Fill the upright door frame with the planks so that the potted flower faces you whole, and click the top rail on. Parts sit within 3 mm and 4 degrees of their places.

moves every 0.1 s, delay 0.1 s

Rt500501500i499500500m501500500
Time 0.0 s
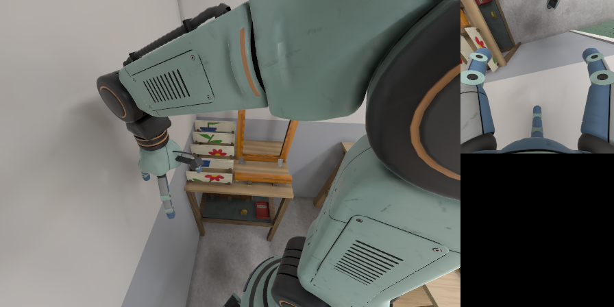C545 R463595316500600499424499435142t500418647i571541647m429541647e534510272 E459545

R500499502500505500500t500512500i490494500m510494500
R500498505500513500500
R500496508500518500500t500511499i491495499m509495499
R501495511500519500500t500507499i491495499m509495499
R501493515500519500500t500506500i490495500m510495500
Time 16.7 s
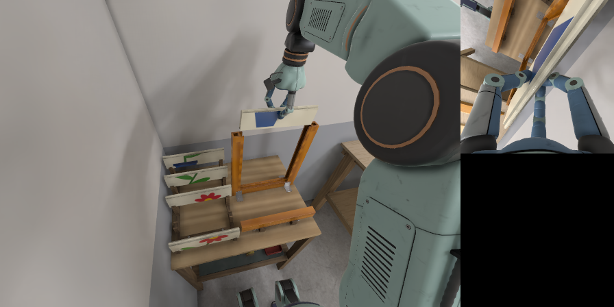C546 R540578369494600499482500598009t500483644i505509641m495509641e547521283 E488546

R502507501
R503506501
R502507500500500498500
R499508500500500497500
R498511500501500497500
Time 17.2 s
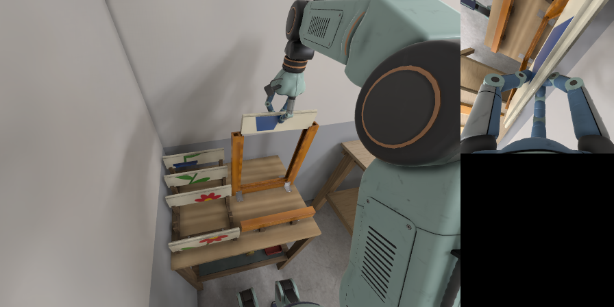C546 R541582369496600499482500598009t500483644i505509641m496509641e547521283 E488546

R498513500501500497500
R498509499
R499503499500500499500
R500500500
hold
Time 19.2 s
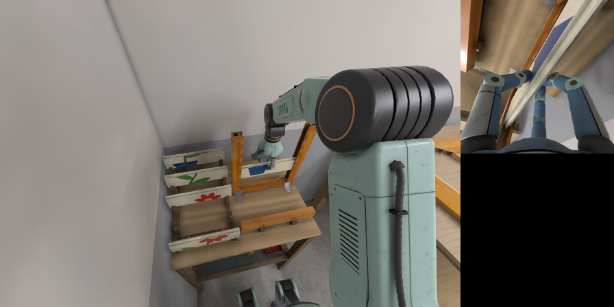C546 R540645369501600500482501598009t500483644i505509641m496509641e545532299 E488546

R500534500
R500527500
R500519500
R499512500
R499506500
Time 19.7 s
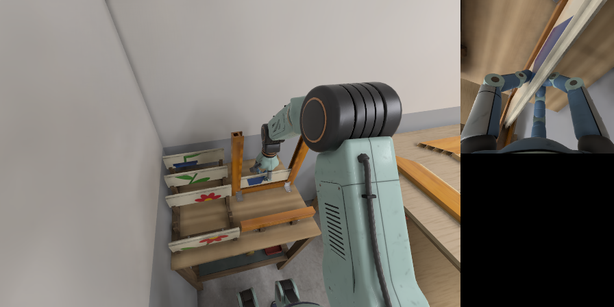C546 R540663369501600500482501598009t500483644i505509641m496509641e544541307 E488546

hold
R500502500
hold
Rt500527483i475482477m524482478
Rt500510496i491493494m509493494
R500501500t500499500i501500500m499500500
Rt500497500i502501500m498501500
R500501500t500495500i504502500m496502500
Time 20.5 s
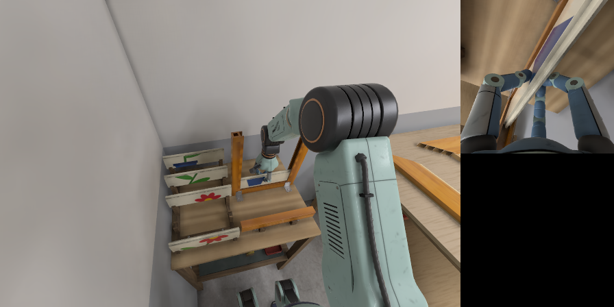C546 R540663369501600500482500598012t500481645i507510642m494510642e544541307 E488546

Rt500487501i514505503m486505503
Rt500486501i515505504m484506504
R500499500t500493501i514504504m485504504
R500491500i509502502m490502503
R500482500
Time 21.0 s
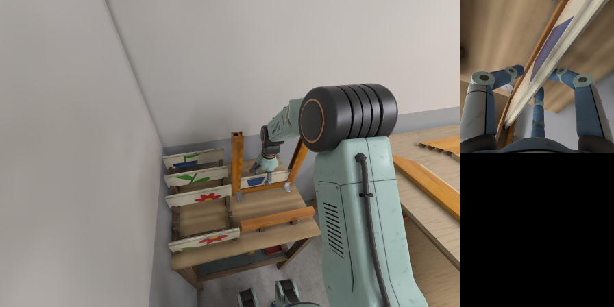C546 R540663369501600500482500598040t500468646i521514645m479515645e544541307 E488546

R499472503m497500501
R498464509i502500500
R496462521m499500500
R493464532
R486470536
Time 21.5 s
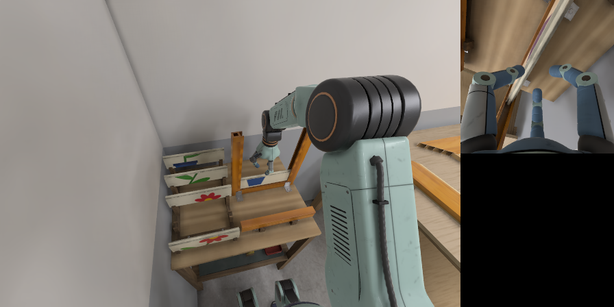C546 R539646376501600500482500598045t500469646i526515646m474515647e544537304 E488546

R479473536
R470475528
R461477517
R455478507
R451479500
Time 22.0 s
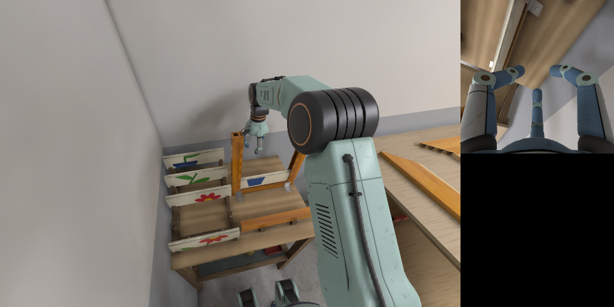C546 R523631390501600499482501598046t500469646i527515646m474515647e537544309 E488546

R450481495500499501500
R451482493
R450483492
R449485490
R449488489
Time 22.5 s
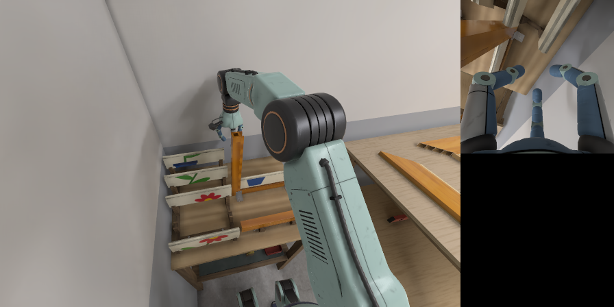C546 R499622388501600500481501598046t500469646i527515646m474515647e528546308 E488546

R450490489
R451492489501500501500
R453496489
R460502490
R468510492
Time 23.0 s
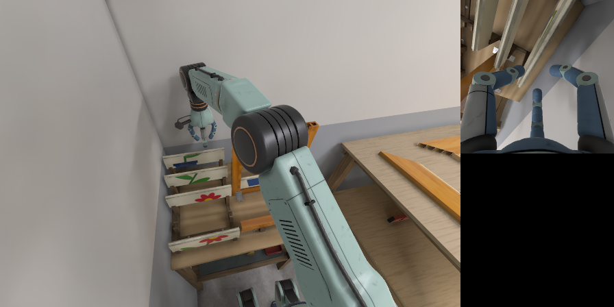C546 R472617382500600500481500598046t500469646i527515646m474515647e515551307 E488546

R480513495
R489511498
R496507500
hold
hold
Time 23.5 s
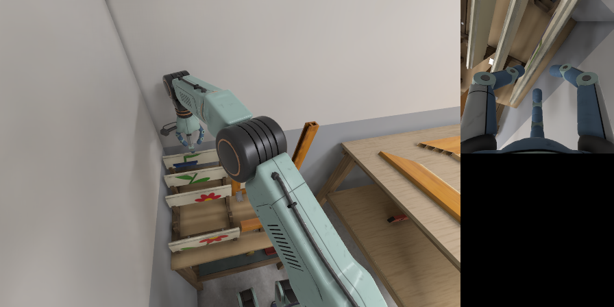C546 R462622380500600500481500598046t500469646i527515646m474515647e509557307 E488546

hold
R500506499
R500512499
R501518499
R501522499
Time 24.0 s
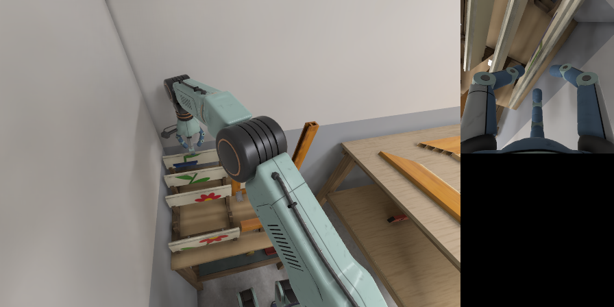C546 R462627379500600500481500598046t500469646i527515646m474515647e510557307 E488546

R500521500500499500500
R500518500t500505500i495498500m505497500
R500514500t500511500i490495500m510494500
R500509500t500511500i490495500m510494500
R500505500t500512500i490494500m510494500
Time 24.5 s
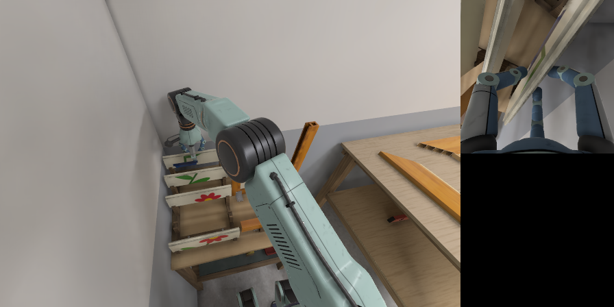C546 R462635379500600500480500598029t500478646i519512647m481511647e509558308 E488546

Rt500504499i494497498m506496498
Rt500516492i480488488m521488487
R500500500t500529480i467480471m534479469
Rt500535474i464477464m537477462
Rt500536473i473478471m527477470
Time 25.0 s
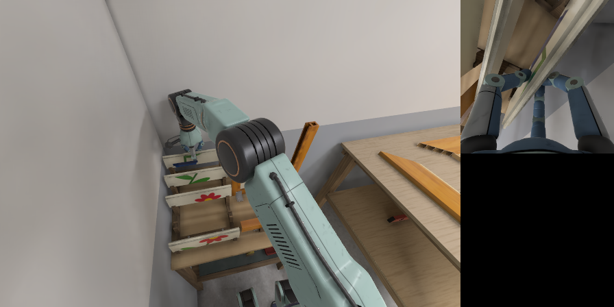C546 R462636379500600500480500598009t500483645i506508641m495508641e509558308 E488546

Rt500537473i470477467m528476470
Rt500535475m531477466
hold
hold
R501491500
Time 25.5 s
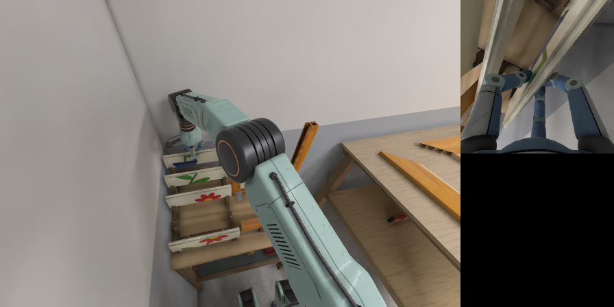C546 R462636379500600500480500598009t500483645i505509641m495509642e509558308 E488546

R502480500
R509469501
R517462501i471477468
R526460501
R533460500
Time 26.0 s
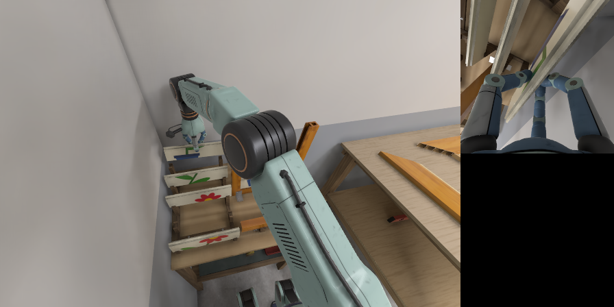C546 R469619379500600501480499598009t500483645i505509641m495509642e514550305 E488546

R538461501
R540463501499500500500
R541465500
R541466501500500501500
R542467500
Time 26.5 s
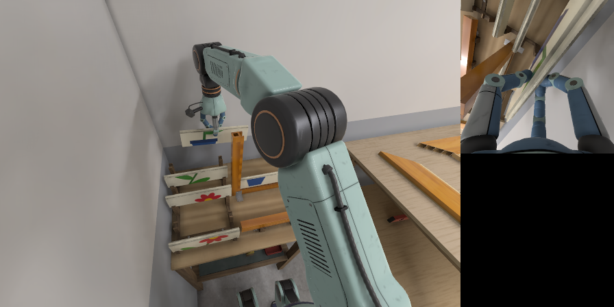C546 R488601379499600500480500598009t500483645i505509641m495509642e524540301 E488546

R542467499499500501500
R543468499
R545469499
R544470497500501500500
R545471495500501501500
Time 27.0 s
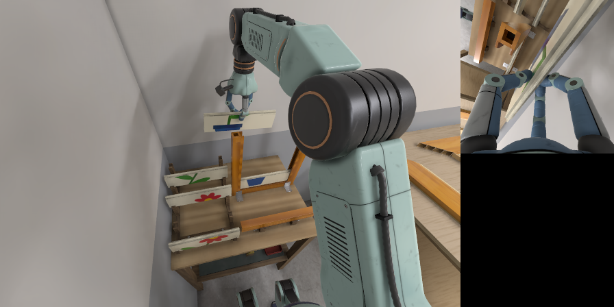C546 R512584379497600500480500598009t500483645i505509641m495509642e536532296 E488546

R545477493499500501500
R545482491
R539490489
R532497488500500500500
R522501490
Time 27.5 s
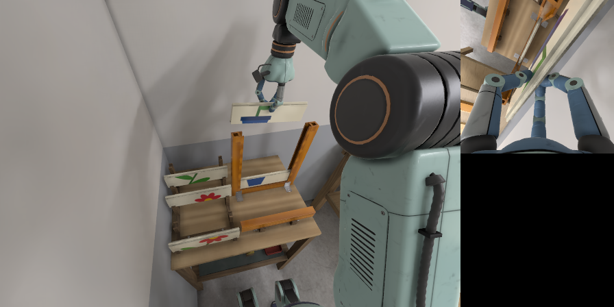C546 R535574374495600499480500598009t500483645i505509641m495509642e545525290 E488546

R514502493
R507501497
hold
hold
hold
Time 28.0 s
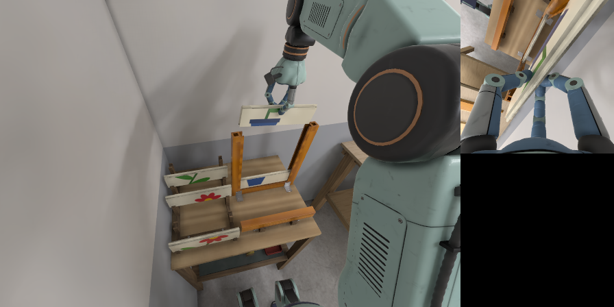C546 R540575371495600499480500598009t500483645i505509641m495509642e547523286 E488546

R500495500
R500491499
R500497496500500497500
R500505494500500495500
R500509495500500496500
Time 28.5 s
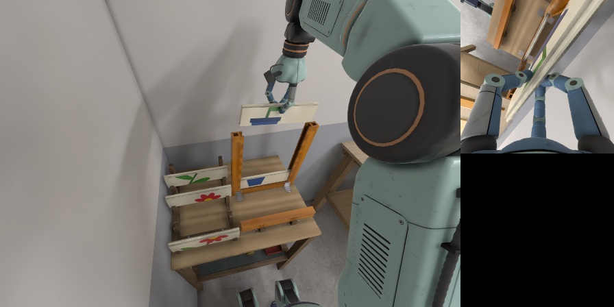C546 R540574370499600499480500598009t500483645i505509641m495509642e547522285 E488546

R500509497
R500508499
R501508500
R502507501
R503506501
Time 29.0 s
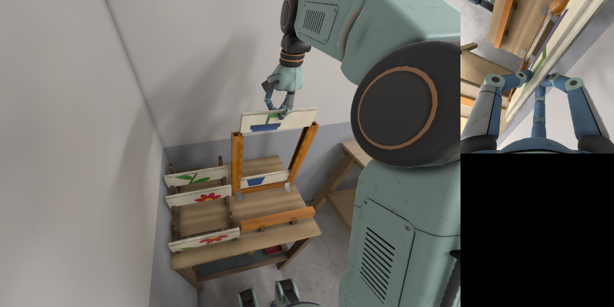C546 R541579369500600499480501598009t500483645i505509641m495509642e547521283 E488546

R501507500500500499500
R499508500501500497500
R498511500501500496500
R498514499500500497500
R498509500m530476466
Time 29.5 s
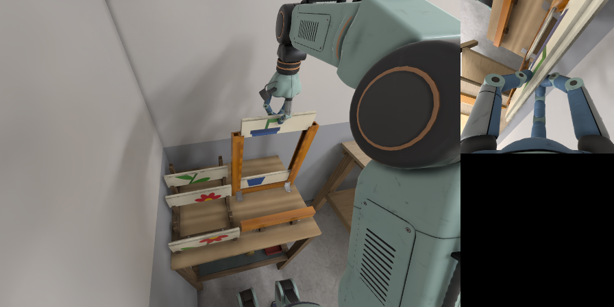C546 R540584369505600500480501598009t500483645i505509641m495509642e546521283 E488546

R499503500
hold
hold
R500507500501500500500
R500516500
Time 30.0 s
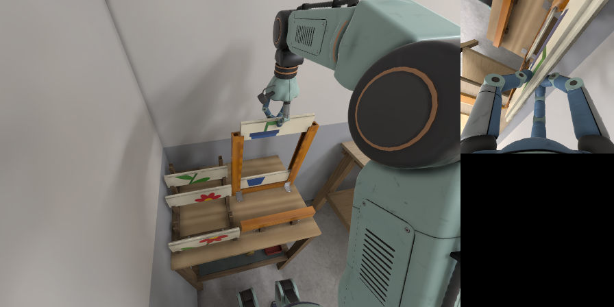C546 R540585369505600500480501598009t500483645i505509641m495509642e546521283 E488546

R500526499500500499500
R499534499
R499542500
R500547500
R500550500501500500500
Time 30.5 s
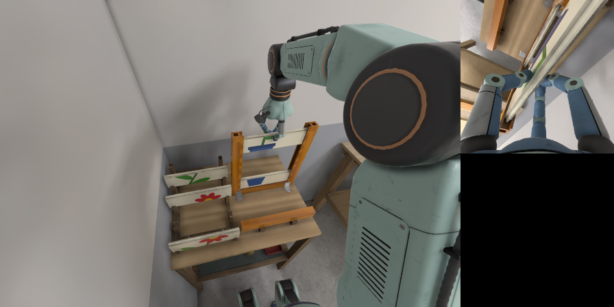C546 R540603369506600500481501598009t500483645i505509641m495509642e545522284 E488546

R500551500
R500549500
R500550500
R500545500
R500539499
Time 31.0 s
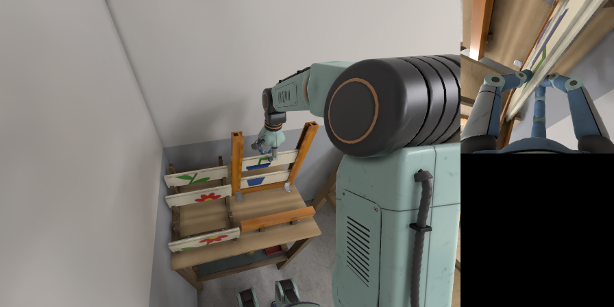C546 R540633369506600501481500598009t500483645i505509641m495509642e544528293 E488546

R500531499
R500524500
R500517500
R500511500
hold
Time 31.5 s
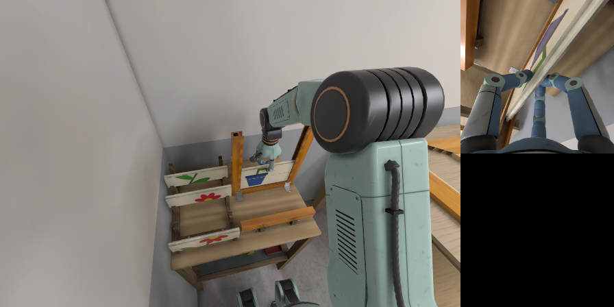C546 R540645369506600501481500598009t500483645i505509641m495509642e544532298 E488546

hold
R500503500
hold
Rt500528483i476482478m525481477
R500502500t500510496i491493494m510493494
R500501500t500499500i501500500m499500500
Rt500497500i502501500m498501500
Rt500495500i504502500m496502500
Rt500487500i514505502m486505502
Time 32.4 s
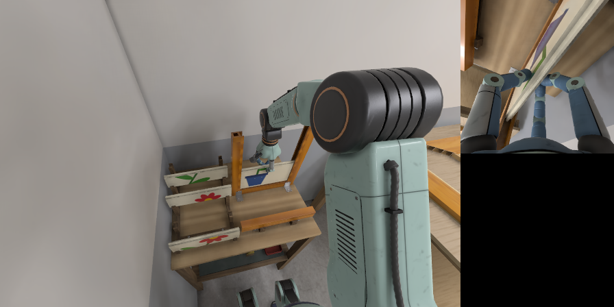C546 R540645369506600501481500598014t500480645i507510642m493510642e544532298 E488546

Rt500486501i515505504m484506503
R500499500t500492501i515504504m485504503
R500492500t500499501i509502503m490502503
R500483500i506501502
R499475496m497500501
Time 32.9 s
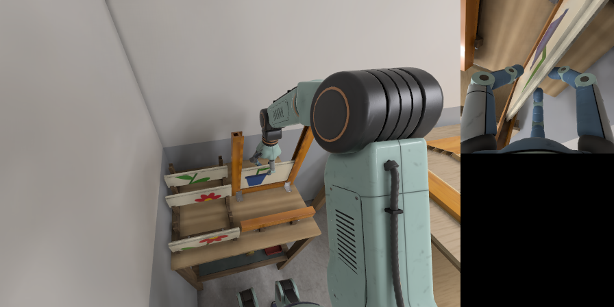C546 R540643369506600501481500598044t500468647i524515646m475515646e544531297 E488546

R498471491
R495471479i501500500
R491475467
R483482458499500501500
R477488457
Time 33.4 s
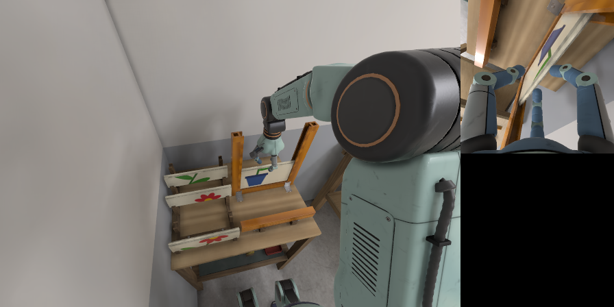C546 R537630360506600502481500598045t500469647i526515647m474515647e544523286 E488546

R467491462499500501500
R459493469
R453495477499500502500
R450496483
R448497489
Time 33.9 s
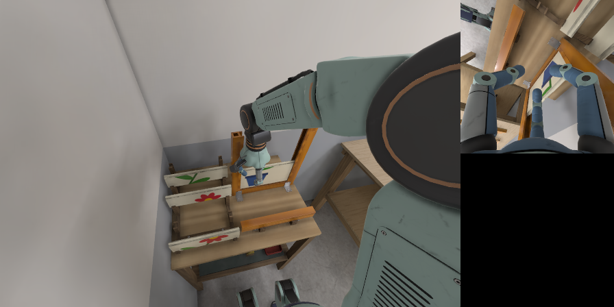C546 R516625341504600501481500598046t500469647i527515647m474515647e540516272 E488546

R446497493499500502500
R446498500
R448498508
R451499517500500502500
R455501526
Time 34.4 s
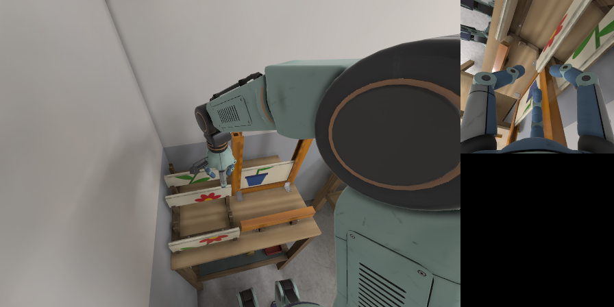C546 R488623341503600500481500598046t500469647i527515647m474515647e530522280 E488546

R459503532500500502500
R464506534
R471510530
R479514523
R486514516
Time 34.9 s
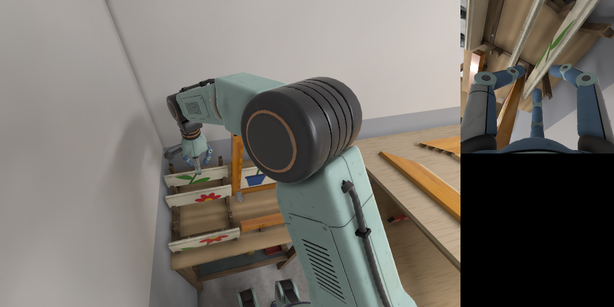C546 R470625356501600499481501598046t500469647i527515647m474515647e519534291 E488546

R492512510
R497508504
hold
R500500500500499501500
hold
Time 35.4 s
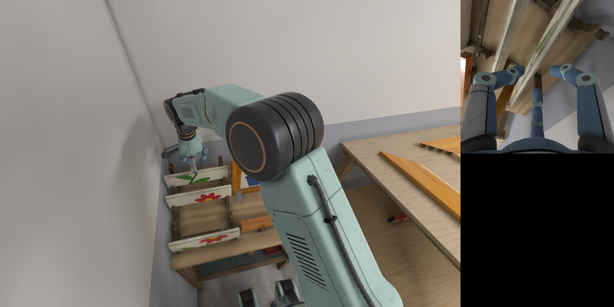C546 R465631361501600500481500598046t500469647i527515647m474515647e515540296 E488546

hold
R501505500
R501512499
R500518499500501500500
R500522499
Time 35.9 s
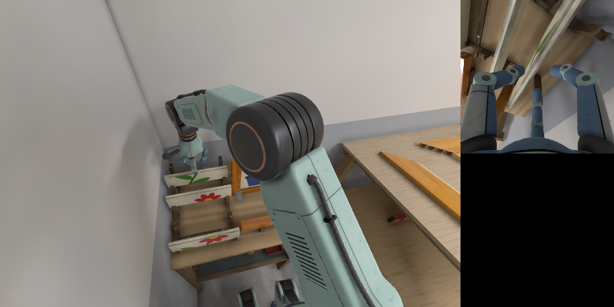C546 R465633361500600500480500598046t500469647i527515647m474515647e515540297 E488546

R500521500
R500518500t500506500i495497500m505497500
R500513500t500512500i489494500m511494500
R500509499t500512500i489494500
Rt500511500i489494500m510494500
